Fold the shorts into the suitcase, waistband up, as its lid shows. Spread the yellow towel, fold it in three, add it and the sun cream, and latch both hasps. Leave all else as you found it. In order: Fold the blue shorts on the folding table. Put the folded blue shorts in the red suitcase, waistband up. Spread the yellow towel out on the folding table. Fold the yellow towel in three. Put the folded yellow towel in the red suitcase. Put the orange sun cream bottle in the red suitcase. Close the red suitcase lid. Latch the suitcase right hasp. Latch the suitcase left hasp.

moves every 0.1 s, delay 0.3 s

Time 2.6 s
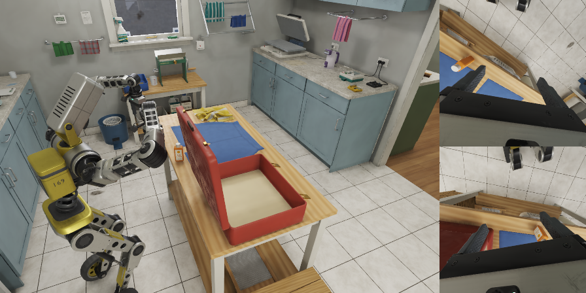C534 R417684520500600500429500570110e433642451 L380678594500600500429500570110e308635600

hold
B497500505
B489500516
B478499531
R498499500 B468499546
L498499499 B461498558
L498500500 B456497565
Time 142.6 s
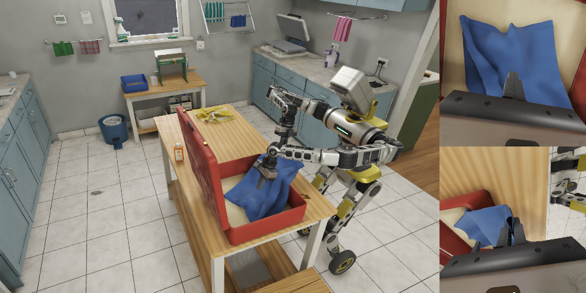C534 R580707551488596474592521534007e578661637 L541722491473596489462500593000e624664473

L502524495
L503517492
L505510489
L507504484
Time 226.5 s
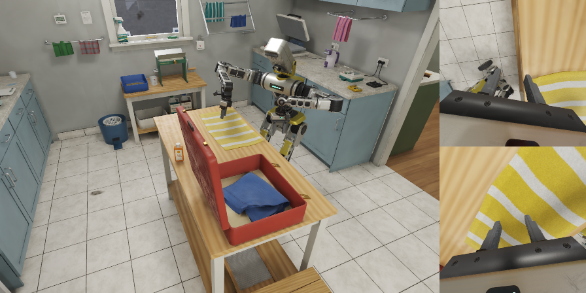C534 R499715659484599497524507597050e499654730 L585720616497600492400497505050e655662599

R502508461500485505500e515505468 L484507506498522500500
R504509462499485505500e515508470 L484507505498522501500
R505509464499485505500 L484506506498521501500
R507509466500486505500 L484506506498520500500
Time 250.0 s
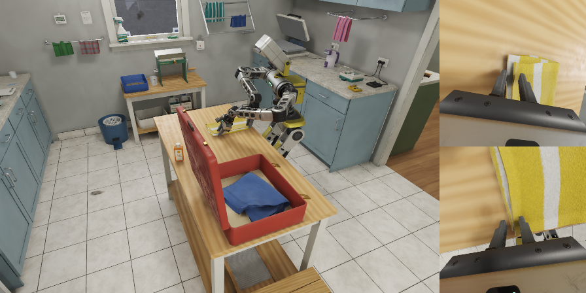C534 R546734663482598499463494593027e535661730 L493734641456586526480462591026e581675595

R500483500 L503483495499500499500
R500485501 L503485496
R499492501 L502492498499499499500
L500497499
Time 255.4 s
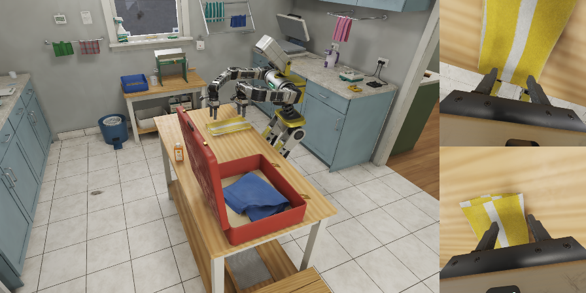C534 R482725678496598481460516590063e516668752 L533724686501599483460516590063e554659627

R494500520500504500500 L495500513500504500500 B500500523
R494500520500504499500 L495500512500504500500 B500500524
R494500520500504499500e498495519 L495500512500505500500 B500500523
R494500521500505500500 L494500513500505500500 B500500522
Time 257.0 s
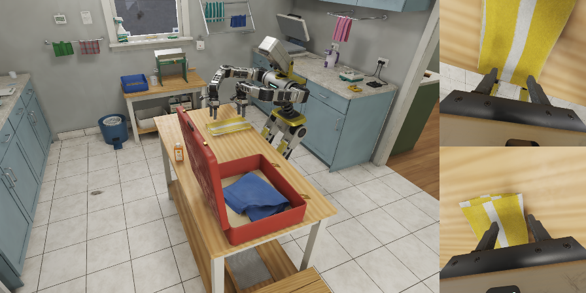C534 R482725679496598482461516591063e504666758 L533724686501599484461515591063e565659632

R498500505500501500500 L499500503500501500500
R499500504 L499500502500501500500
Re500497500
R500500501 L500500501
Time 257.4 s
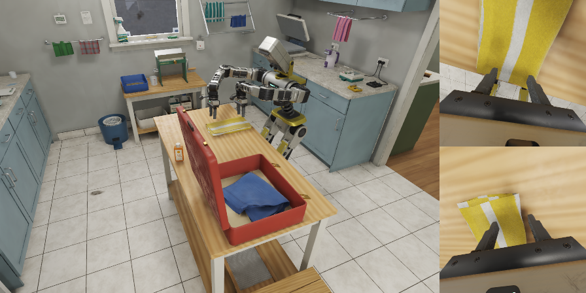C534 R481725681496598482462516591063e503666761 L533724688501599484462516591063e565660633

hold
hold
R501506497 L496506506
R503512493 L493512513
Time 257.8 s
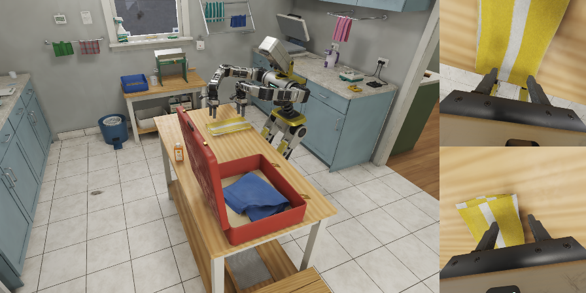C534 R481724682496598482462516591063e503665761 L533724688501599484462516591063e565660634

R503517492500501499500 L491517515500501500500
R502519493 L492519513
R502520495 L495520509
R502519496 L497519506
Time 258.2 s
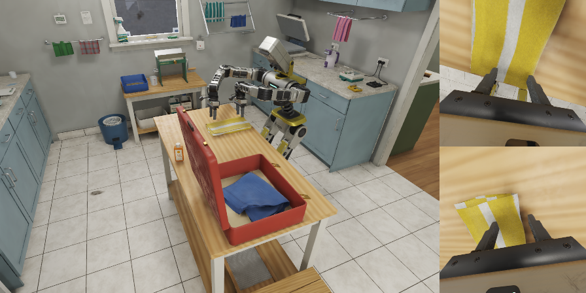C534 R482728680496598481462516591063e503668759 L531728692501599484462516591063e562663638

R501515498 L498516503
R500511500 L499512501
R500508500 L500508500
R500505500500500500492 L500505499500500500491
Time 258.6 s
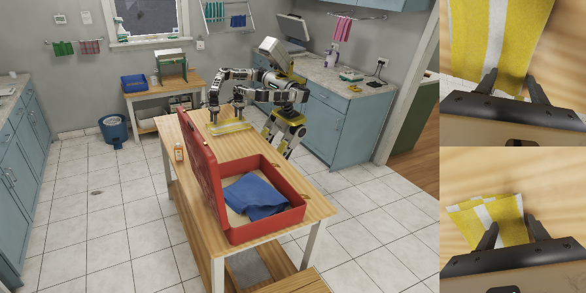C534 R483737678497598482463516592063e503672757 L528736695501599484463516592063e560668642

R500503499 L501503498
R501502497499500500492 L501502497499500500492
R501502496498500500500 L502502495498500499500
R501501496497500499492 L502501495497500498492
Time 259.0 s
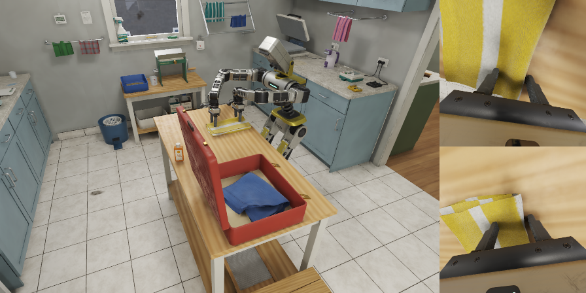C534 R483739678497598481463516592055e503673756 L528739695501599484463516592054e560669642

R502501495497499498500 L502502495496500498500
R501501496497499498492 L501502496496500499492
R501501496496500498500 L502501495496500499500
R501501496496501498492e500500503 L502501495496500498492
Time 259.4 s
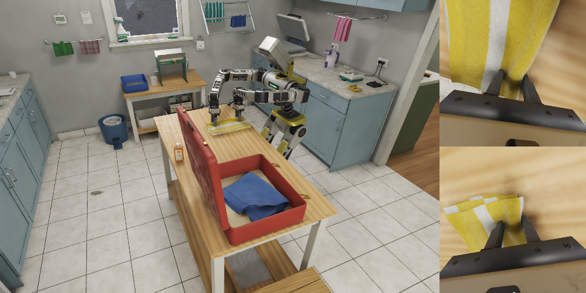C534 R483739677497598479463519591038e503674757 L529739694502598481463518591038e560669642

R502501496496500499500 L502501495496500498500
R501501497497500499490 L502501496497500498490
R501501498498500499500
R500502499499500500492 L501502498499500499493
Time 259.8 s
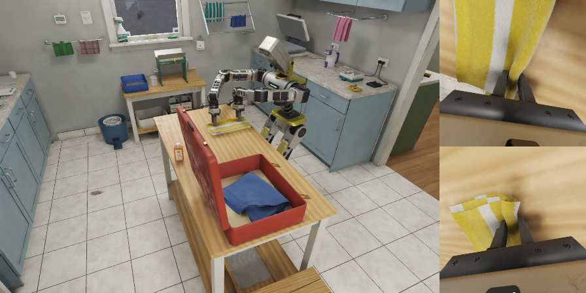C534 R484739675500596473464525590023e503674758 L530739692504597475464525590023e559668645

R500501499499500500492 L501502498499500499493
R500502499500500500493 L501502498500500500495
R500503499501499500493 L501502498500500500495
R500503499501499500494
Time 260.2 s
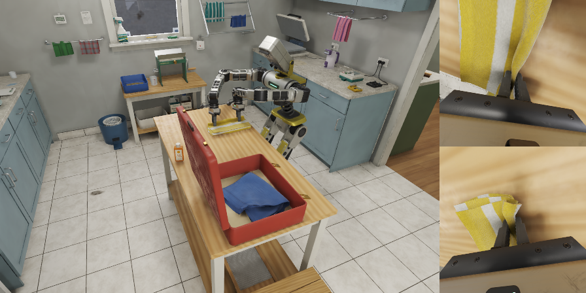C534 R484738674501595470464529589013e503675759 L530739692506596472464528589010e559668645

R500503500500500500494
R500504500500500500494
hold
hold
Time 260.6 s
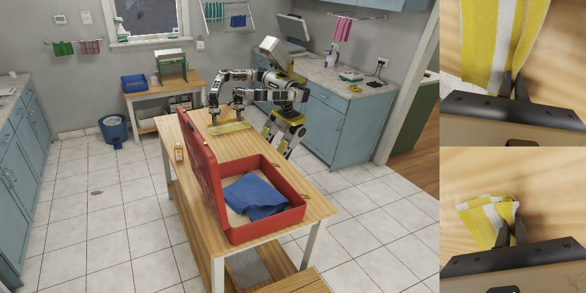C534 R484738674501595470464529589012e503675759 L530739691505596472464528589009e559667645

L499499500501500500521
L498496502501500500536
L497489503502500500500
L497482504502499501511
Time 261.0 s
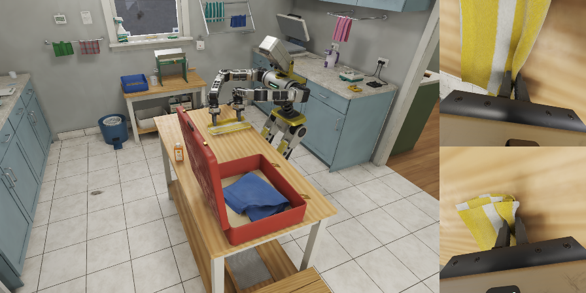C534 R484738674501595469464529589012e503675759 L530738692505596472464528589009e559667645

L497479504502496502500e502486501
L498479505502491503500
L498481504501480505500
L499485502501469508504
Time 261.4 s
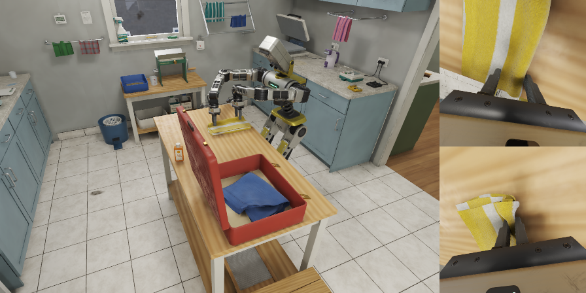C534 R484738674501595469464529588012e503675759 L529732693504597475461525589050e560664645

L499490501501458511500
L500495500500450512500e503490498
L500498500500447512500e503490499
L499499500501446512504
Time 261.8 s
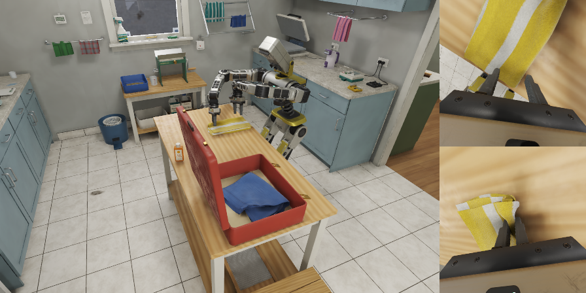C534 R484738674501595469464529588012e503675759 L528725695503598478424517563054e561660644

L499500500501446512500
L500500499501446511500e502492499
L500500500501446510500
R500504500 L500500500501446510504
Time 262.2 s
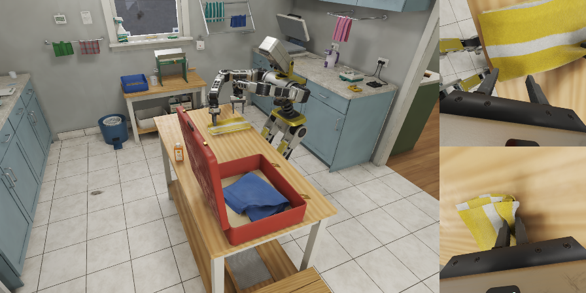C534 R484738674501595469464529588012e503675759 L528724695502598481401499487058e562657643

L499500500501446510500e503491501
L499500499500446509500
L500501500499447509500
L500502500500449508500e502491504
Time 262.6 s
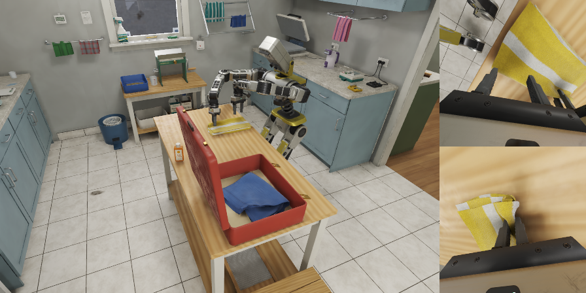C534 R484738674501595469464529588012e503675759 L528724695501599484444487418062e563653643

L500502500500457507500
L499502500500466506500
L500503500500478503500
L500502500500489501500
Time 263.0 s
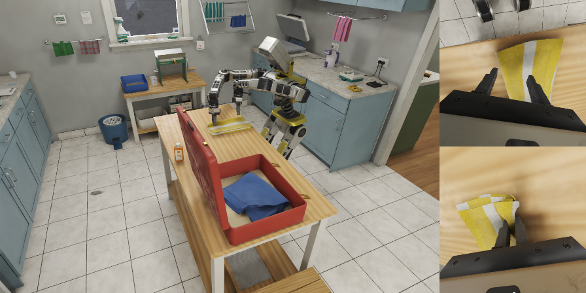C534 R484738674501595469464529588012e503675759 L528724695501599484516484403062e564649645

L500501500500496501500
hold
L499500499
hold
